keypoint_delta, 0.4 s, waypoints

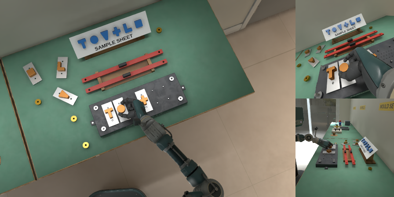R -120 1414 353, -81 58 13, 15 0 99, 24, tips 15 19 125, 15 71 125, 6 45 62, -10 43 56, -22 42 51. Base. Camera 1485, 0 96 27, 100 0 0

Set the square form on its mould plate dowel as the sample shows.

R500446500499500489502500510t500493500i500509500m500498511r500497508l501497506 B500500500
